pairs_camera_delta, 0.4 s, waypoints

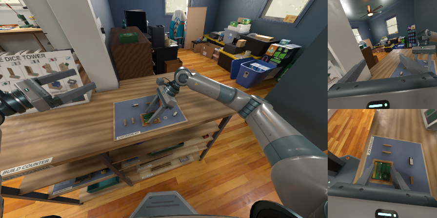R -76 35 575, -60 68 42, -32 -69 65, 61. L -333 -123 443, 56 -54 63, 82 49 -32, 128. Camera 471, 0 -70 -72

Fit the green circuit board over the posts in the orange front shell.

R: position x=+0 y=-1 z=-1 rotation rx=-0.6 ry=+0.1 rz=-0.1 grip=+15 | L: position x=+2 y=+0 z=+1 rotation rx=-0.3 ry=-0.2 rz=+0.2
